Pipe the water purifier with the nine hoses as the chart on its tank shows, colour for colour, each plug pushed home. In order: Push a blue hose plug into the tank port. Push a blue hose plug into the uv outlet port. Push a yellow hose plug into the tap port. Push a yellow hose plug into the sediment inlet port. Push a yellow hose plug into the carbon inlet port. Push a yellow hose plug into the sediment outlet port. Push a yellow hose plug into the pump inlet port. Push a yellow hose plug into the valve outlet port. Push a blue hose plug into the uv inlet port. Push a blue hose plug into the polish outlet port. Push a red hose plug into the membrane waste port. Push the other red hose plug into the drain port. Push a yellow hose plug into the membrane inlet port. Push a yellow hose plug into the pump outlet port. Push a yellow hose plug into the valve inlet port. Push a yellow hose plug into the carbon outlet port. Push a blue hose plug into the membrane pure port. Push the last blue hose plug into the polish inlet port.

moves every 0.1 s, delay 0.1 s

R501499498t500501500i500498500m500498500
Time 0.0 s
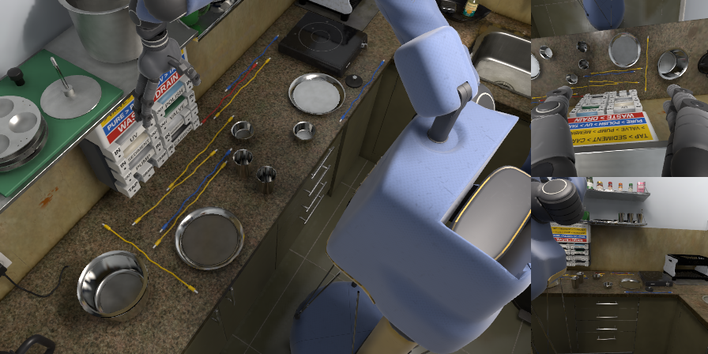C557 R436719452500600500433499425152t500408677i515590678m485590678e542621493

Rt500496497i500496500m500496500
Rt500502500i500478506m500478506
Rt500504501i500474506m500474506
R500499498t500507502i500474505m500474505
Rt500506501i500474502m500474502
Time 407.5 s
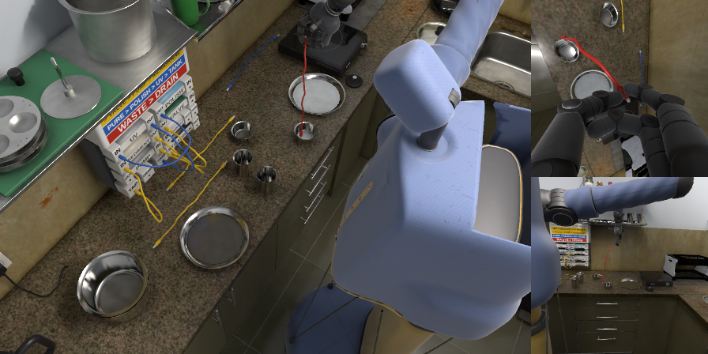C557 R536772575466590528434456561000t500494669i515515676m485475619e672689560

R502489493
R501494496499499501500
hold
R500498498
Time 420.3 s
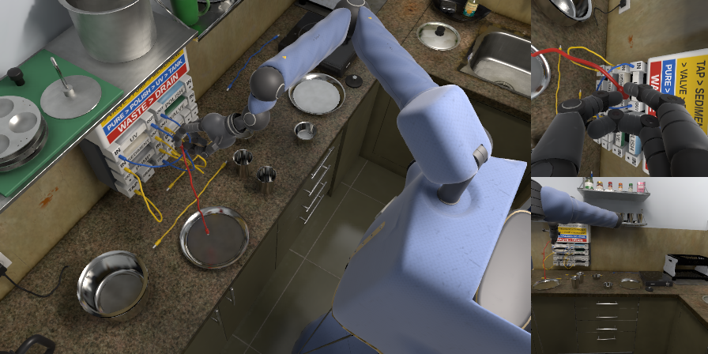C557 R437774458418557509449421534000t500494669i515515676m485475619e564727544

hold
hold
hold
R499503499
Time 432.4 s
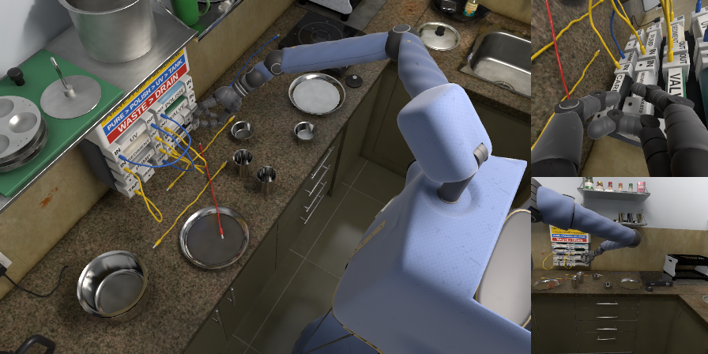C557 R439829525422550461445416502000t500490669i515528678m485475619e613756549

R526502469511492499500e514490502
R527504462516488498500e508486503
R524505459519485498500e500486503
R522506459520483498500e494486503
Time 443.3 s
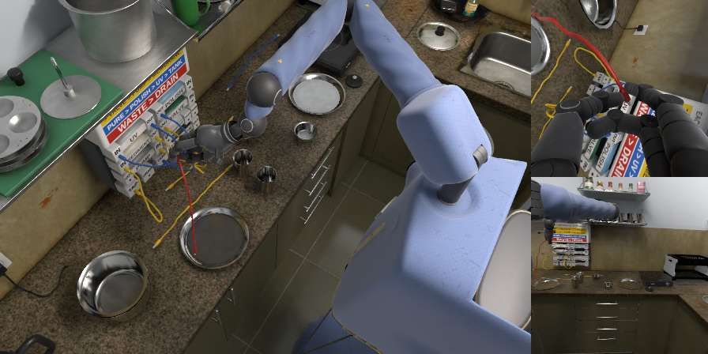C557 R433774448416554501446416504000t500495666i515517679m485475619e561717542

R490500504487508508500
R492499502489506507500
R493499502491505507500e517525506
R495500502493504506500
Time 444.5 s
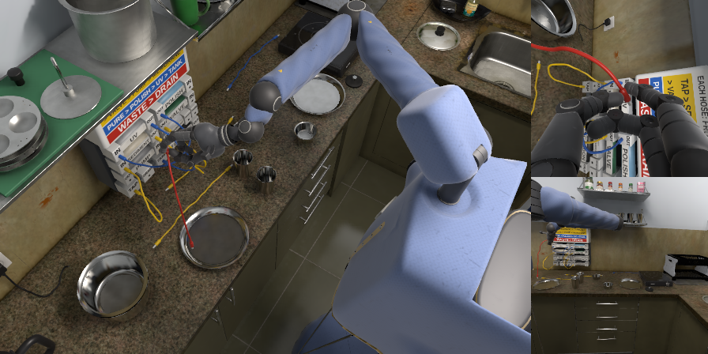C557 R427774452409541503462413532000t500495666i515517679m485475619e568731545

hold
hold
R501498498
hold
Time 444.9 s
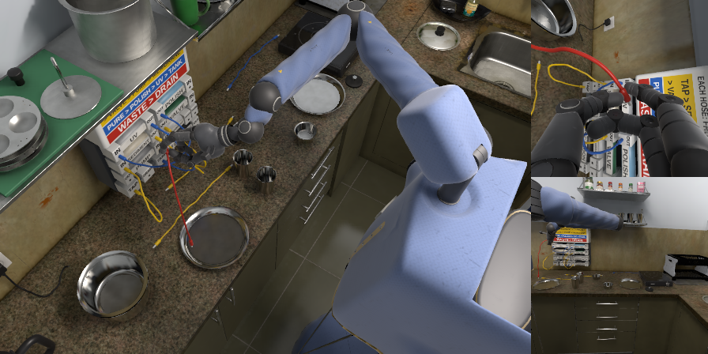C557 R427774451409541503462413532000t500495666i515517679m485475619e567731545

hold
hold
hold
hold
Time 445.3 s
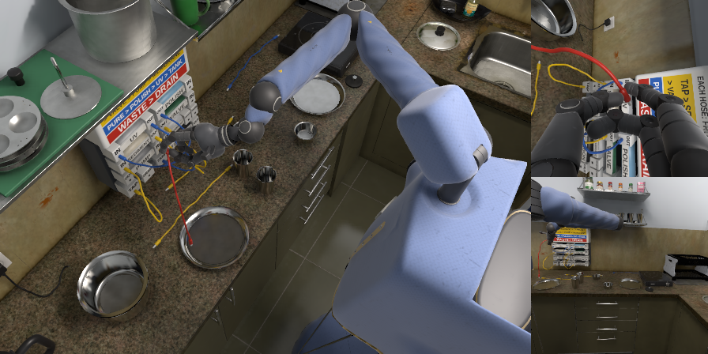C557 R427774451409541503462413532000t500495666i515517679m485475619e568731545

hold
hold
hold
hold
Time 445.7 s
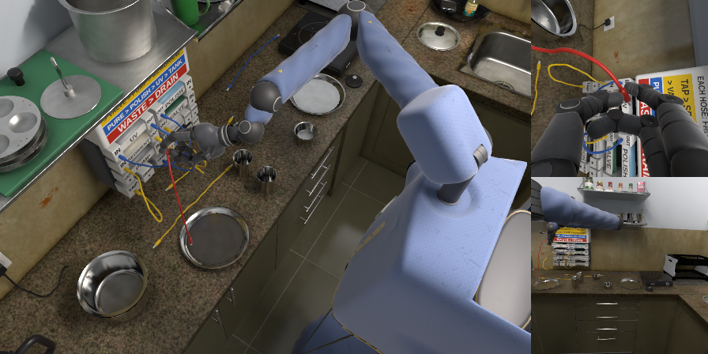C557 R427774451409541503462413532000t500495666i515517679m485475619e568731545

hold
hold
hold
hold
R501503498
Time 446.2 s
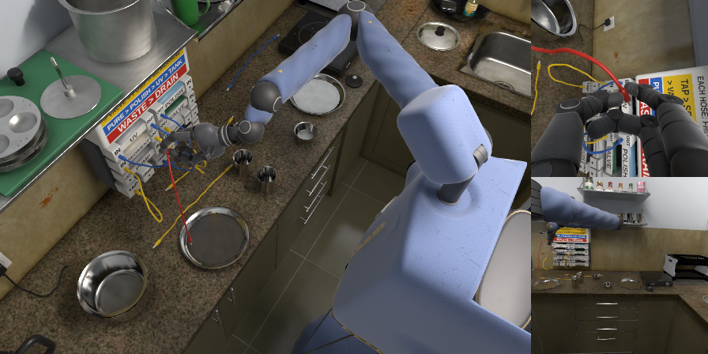C557 R427774451409541503462413532000t500495666i515517679m485475619e568731545

R502508500
R505516503500499500500
R509522507500497500500e528519506
R516528514501494499500
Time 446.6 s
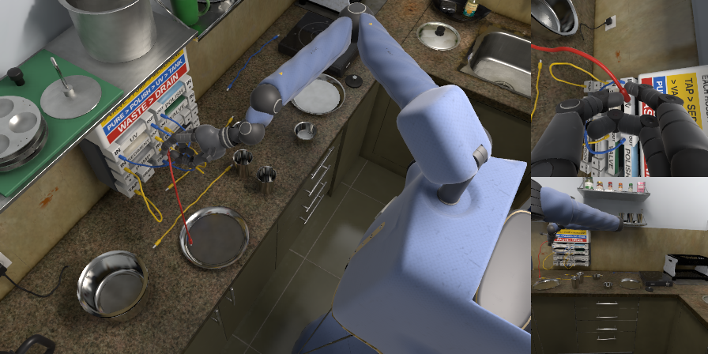C557 R428779453409542502461414532000t500495666i515517679m485475619e573737546

R522527520501492498500
R528525527502489497500
R531520530502486497500e568501511
R531518534502485498500e569498508
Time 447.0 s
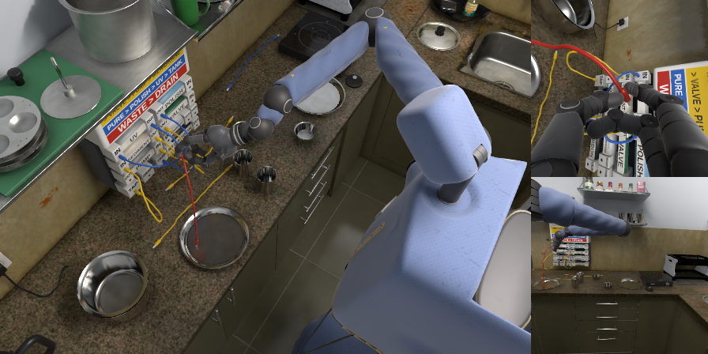C557 R438791462411545492455414524000t500495666i515517679m485475619e596741550

R529518534501485499500e564496505
R525521535500486499500
R522523535500486499500
R519527536499487500500
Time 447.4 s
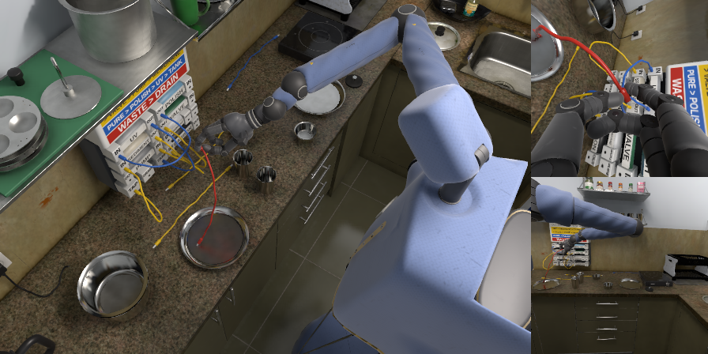C557 R450799477415547475449415513000t500495666i515517679m485475619e618740551

R516528536498488500500
R514531535498489500500
R511532534498490501500e511505498
R509533535498491501500e505504499
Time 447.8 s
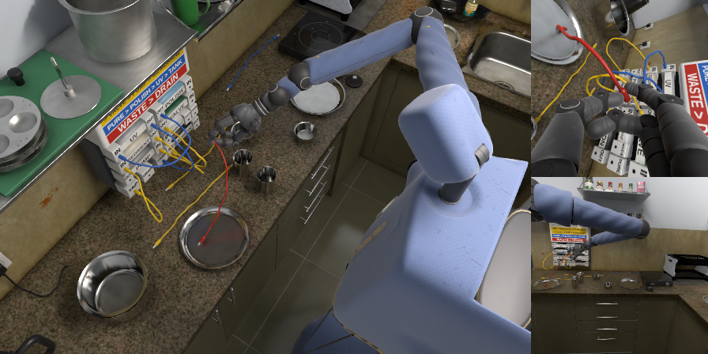C557 R456812492421546460448415506000t500495666i515517679m485475619e627742550

R506531535498491501500
R500531537497492501500
R493527537497493501500
R481518534499495501500
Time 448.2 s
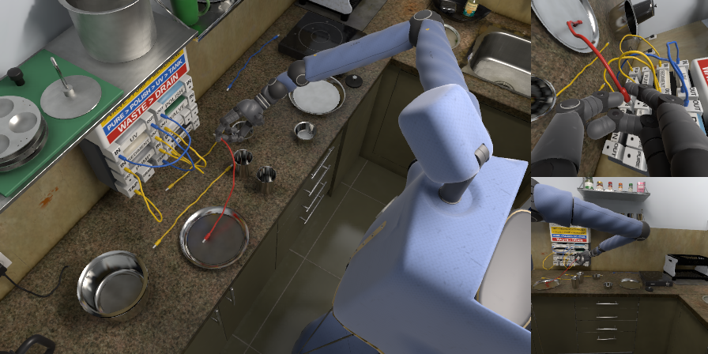C557 R458826508425542448449414503000t500495666i515517679m485475619e624746550

R470509529
R467502522e466505500
R470499518e468502500
R476497514
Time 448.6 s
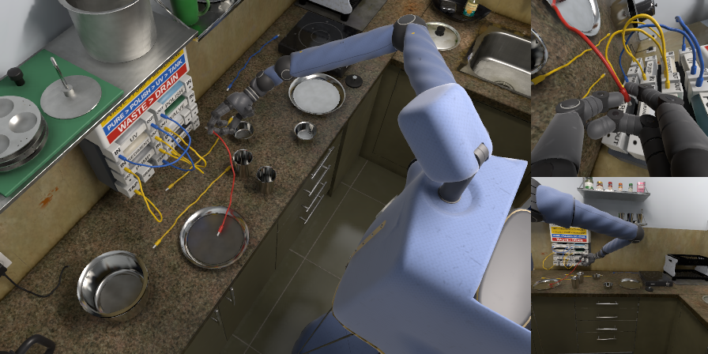C557 R446830520427541445450414502000t500495666i515517679m485475619e611748550

R481497511500500500500
R487498507
R491499504
R496499501501501500500
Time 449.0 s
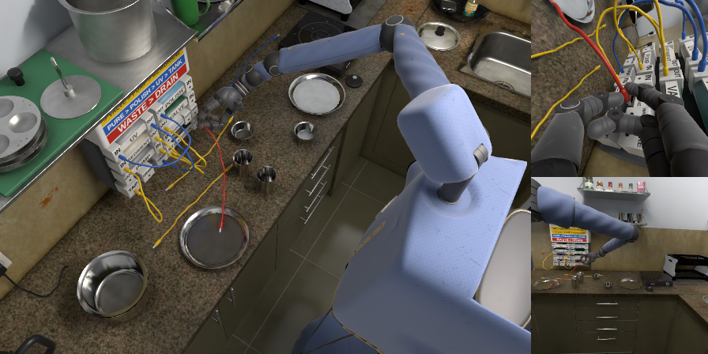C557 R439830525427541445450414502000t500495666i515517679m485475619e604749550

hold
hold
hold
R499498500501500499500
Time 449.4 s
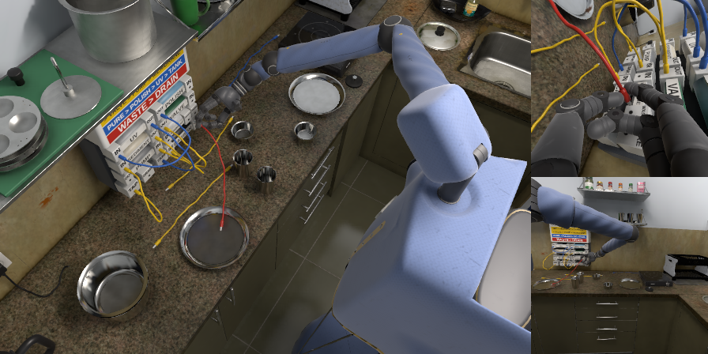C557 R438830525427541446450413502000t500495666i515517679m485475619e604749550

R498499501503500498500
R495498503507500496500
R493498504509501494500
R492497504509501494500
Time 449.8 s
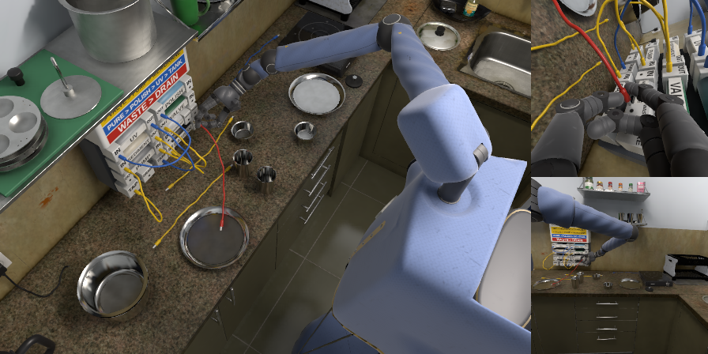C557 R436830526428547449447415497000t500495666i515517679m485475619e601745550

R493499503507500495500
R495499502
R496499501
R497500500
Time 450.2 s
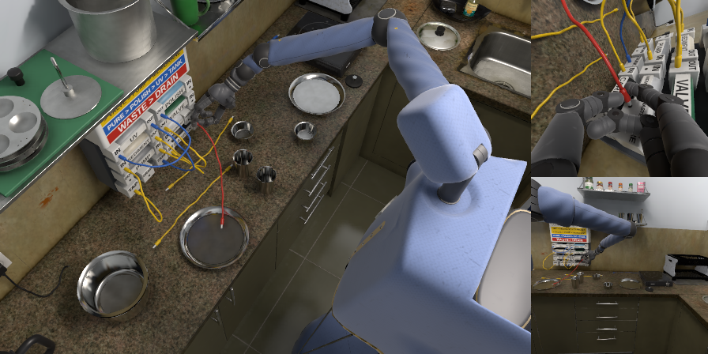C557 R434831528431555453442419491000t500495666i515517679m485475619e597742550

R497500499
R498499499
R499498499
hold
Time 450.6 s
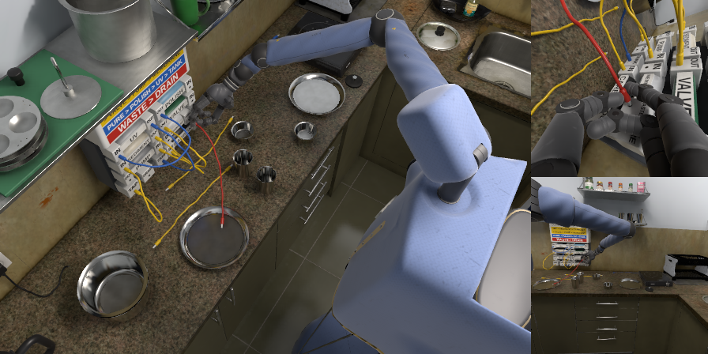C557 R433831529431555453442419491000t500495666i515517679m485475619e596743550

R500498499
hold
hold
R500498499
R500497500
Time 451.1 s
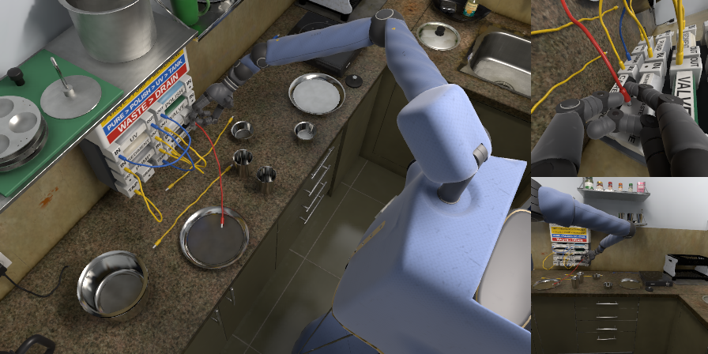C557 R432831529431555453442419491000t500496665i515517679m485475619e596743550

R500497500501501501500e499499500
R500496500502502502500
R500497500502502502500
R500498499501502502500
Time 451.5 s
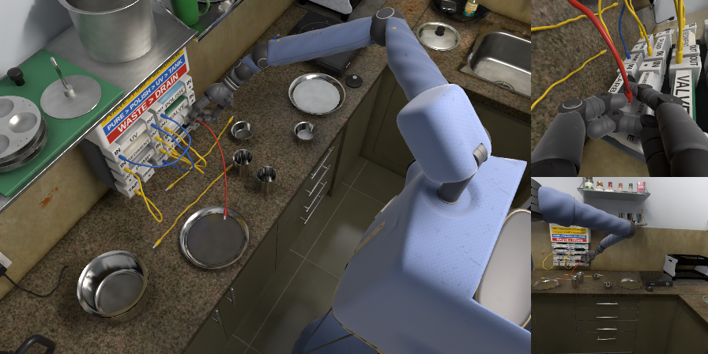C557 R432831529429555455443418490000t500501661i515516679m485475619e597742550

R498498499503505505500
R497498500505508508500
R496498502504506507500
R494497503
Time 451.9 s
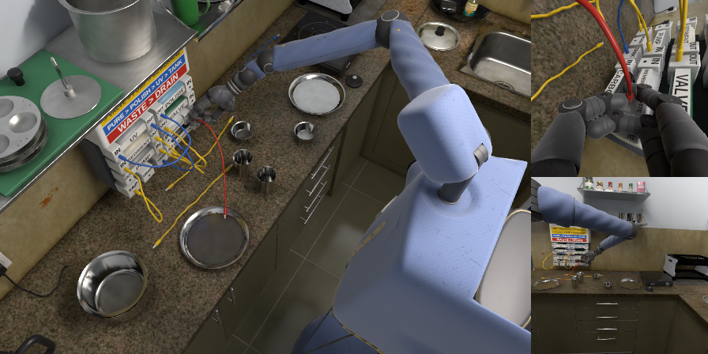C557 R432831530422551463449415490000t500501661i515515678m485475619e602745550

hold
R494498502500501500500
Rt500485509
Rt500477512
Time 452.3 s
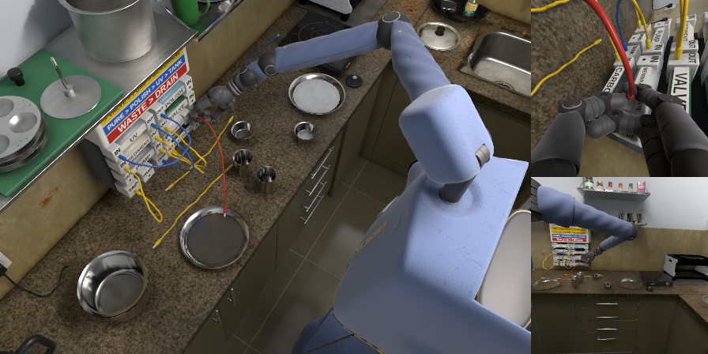C557 R431830530422550464450414491000t500498662i515512677m485475619e602746550

Rt500473512
R499498499t500482505i500492496
Rt500500498
Rt500513496m500501502
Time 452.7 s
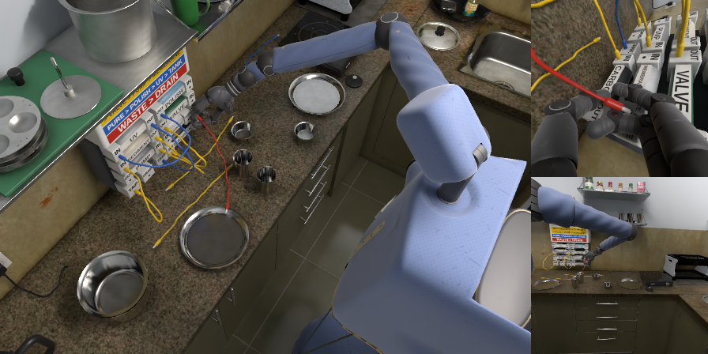C557 R430831531421550464449414491000t500473673i515497671m485474618e601746550

Rt500516496i500499500m500502503
Rt500512498
Rm500503503
Rt500504499m500503503
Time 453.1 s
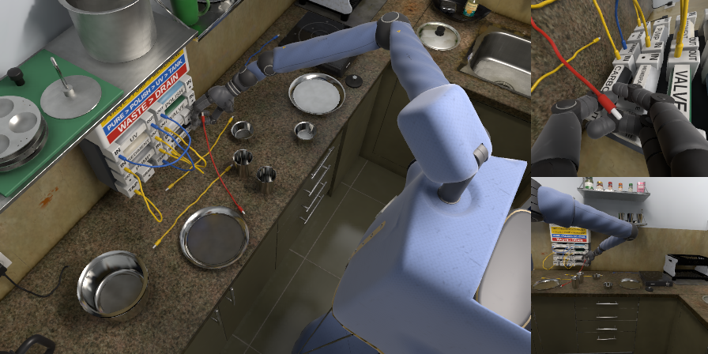C557 R430831531421550464450414491000t500487670i515498672m485475619e601746550

Ri500498499
Rm500502502
Rm500502500
Rm500501500
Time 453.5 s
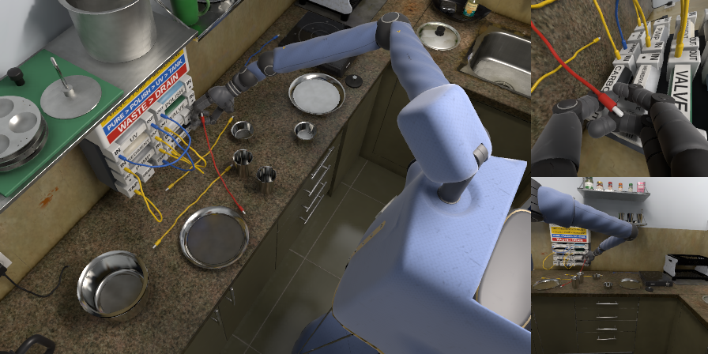C557 R430831531421550464450414491000t500487671i515499672m485475620e602746550

Rm500500499
hold
Rm500499500
Rm500499501
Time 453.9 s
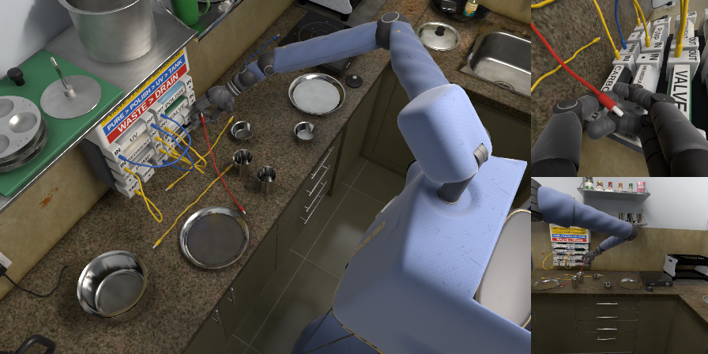C557 R430831531421550464450414491000t500487671i515499672m485475618e601746550

Rm500500502
Rm500501503
Rm500502503
hold
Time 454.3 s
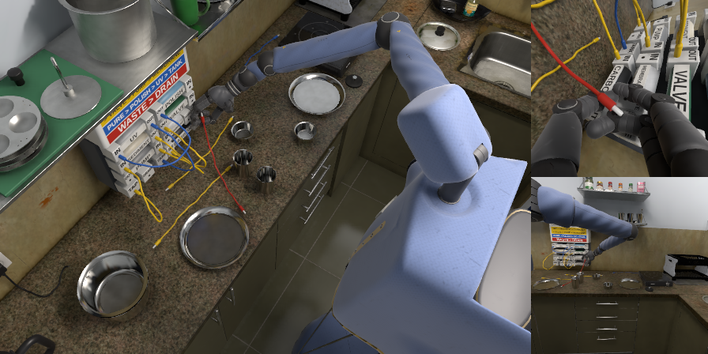C557 R430831531421550464450414491000t500487671i515499672m485474620e601746550

Rm500503501
Rm500503500
Rm500503499
hold
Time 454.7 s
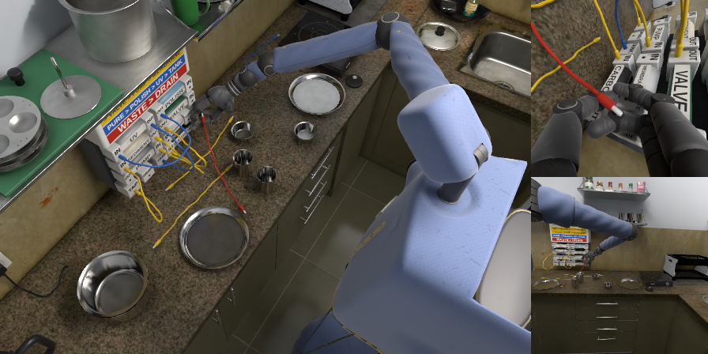C557 R430831531421550464450414491000t500487671i515499672m485476618e601746550

hold
Rm500501503
Rm500500505
Rm500499506
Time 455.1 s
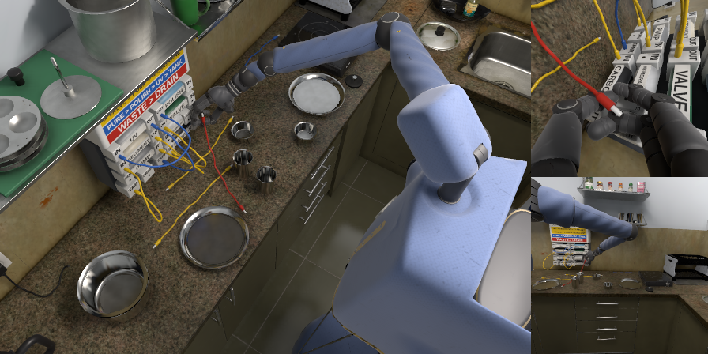C557 R430831531421550464450414491000t500487671i515499672m485475619e601746550

Rm500499505
Rm500499503
Rm500500499
Rm500501495
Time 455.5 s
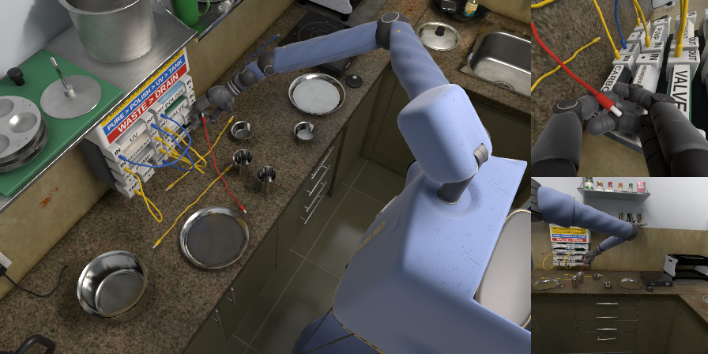C557 R430831531421550464450414491000t500487671i515499672m485473623e601746550

Rm500502494
Rm500503495
R501499499m500504496
R503500498m500503500
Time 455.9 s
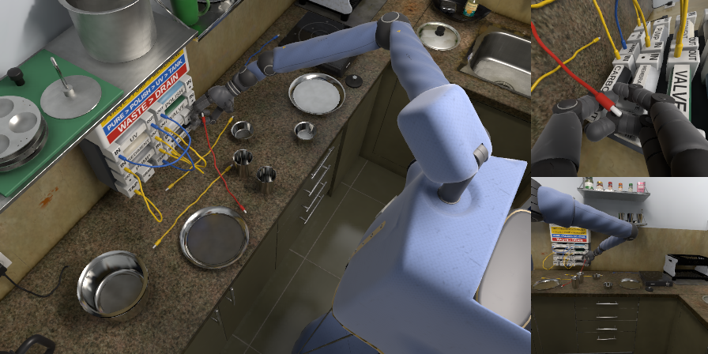C557 R430831531421550464450414491000t500487671i515499672m485476614e601746550

R506502497m500502505
R509505497m500499507
R511510498m500498504
R512514499m500498501
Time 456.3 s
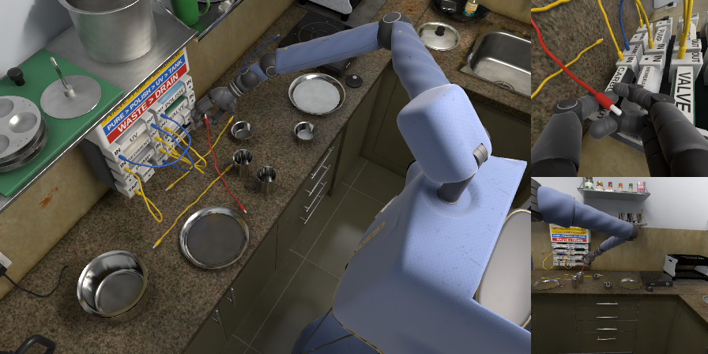C557 R433833531421550464449414491000t500487671i515499672m485476620e604747550

R511517501m500498499
R509519504m500499499e499506499
R508519506
R507518507
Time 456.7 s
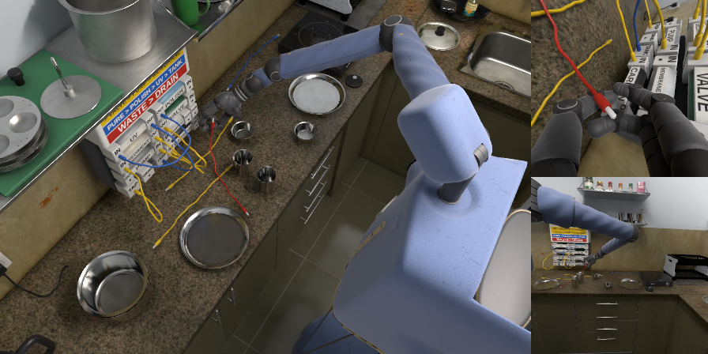C557 R437842532422550464449414491000t500487671i515499672m485475620e605749550

R508517509
R508516512
R508512515
R509508516
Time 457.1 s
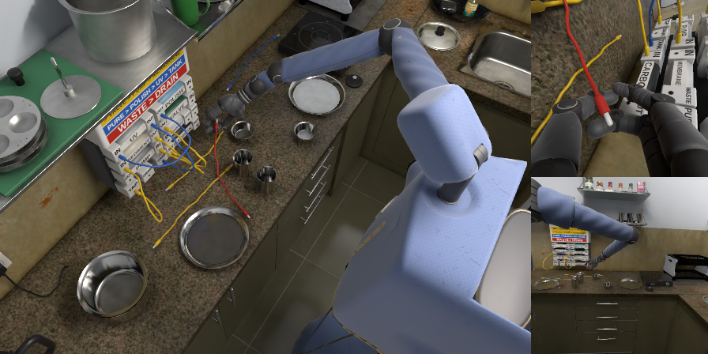C557 R440849538422550464449414491000t500487671i515499672m485475620e606752549

R509504518
R510501519
R510497520
R510495519e501496501
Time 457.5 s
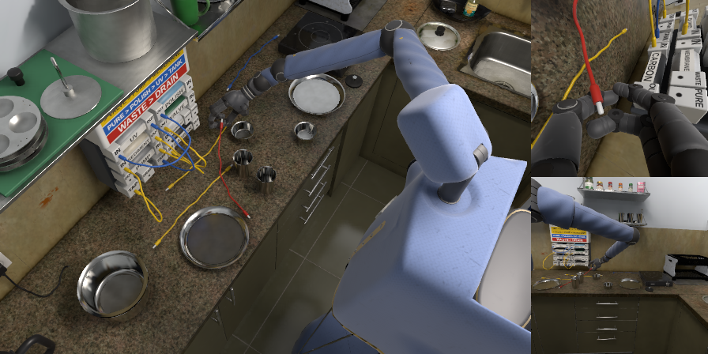C557 R444850546422550464449414491000t500487671i515499672m485475620e608752549

R509495517
R509495514
R507495511
R506494509
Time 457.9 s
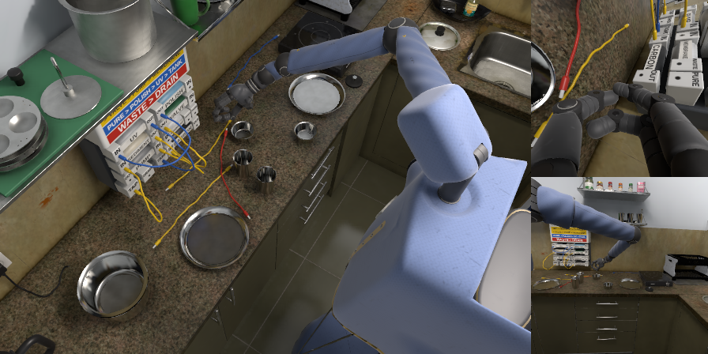C557 R448849553422550464449414491000t500487671i515499672m485475620e610750550

R504495506
R503496504
R502497502
R501498500
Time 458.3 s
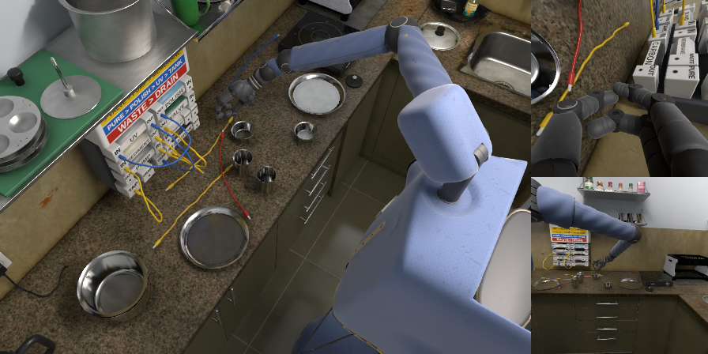C557 R449848556422550464449414491000t500487671i515499672m485475620e611750550

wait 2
Ri500502501
Ri500516504
Ri500516504
Ri500517504
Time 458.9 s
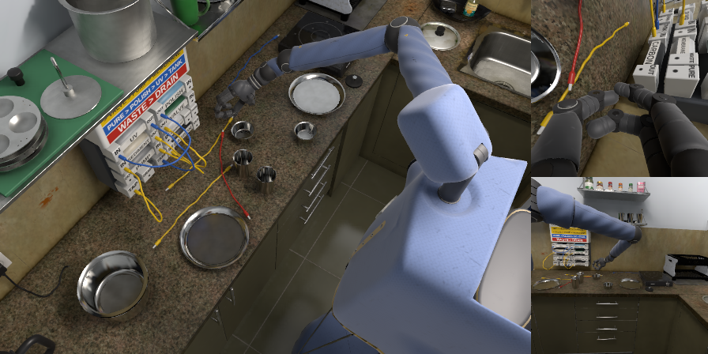C557 R449848556422550464449414491000t500489670i515507674m485475620e611750550

Rt500501500i500517503
Ri500514502
hold
hold
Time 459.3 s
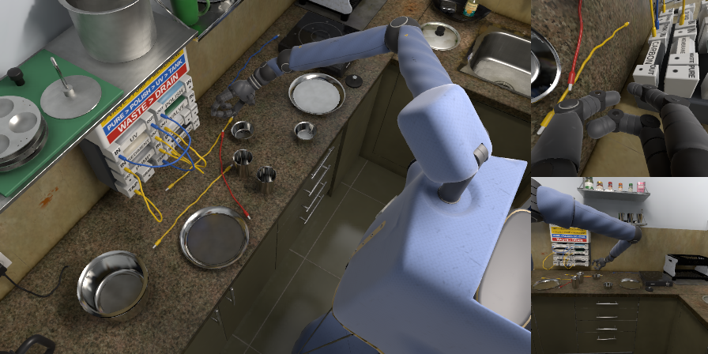C557 R449848556422550464449414491000t500490669i515526678m485475620e611750550

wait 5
R500498499
hold
hold
hold
R502498500502500499500
R504498502503499496500
